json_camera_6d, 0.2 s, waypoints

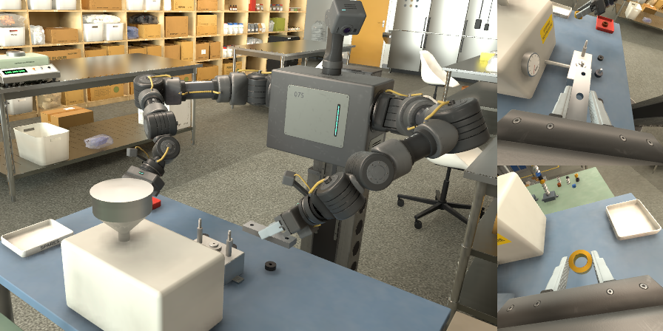R -344 118 1288, -50 78 -38, -80 -25 54, 41. L 48 148 1070, -65 42 63, 59 -25 77, 32. Base. Camera 1516, 5 -94 -34
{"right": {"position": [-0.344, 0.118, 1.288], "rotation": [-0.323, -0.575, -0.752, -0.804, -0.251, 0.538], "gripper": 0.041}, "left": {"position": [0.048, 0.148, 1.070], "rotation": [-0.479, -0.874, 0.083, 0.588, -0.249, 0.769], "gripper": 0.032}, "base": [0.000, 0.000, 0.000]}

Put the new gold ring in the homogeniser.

{"right": {"position": [-0.285, 0.114, 1.290], "rotation": [-0.314, -0.572, -0.757, -0.815, -0.247, 0.525], "gripper": 0.031}, "left": {"position": [0.049, 0.146, 1.070], "rotation": [-0.477, -0.875, 0.082, 0.588, -0.249, 0.770], "gripper": 0.000}, "base": [0.000, 0.000, 0.000]}
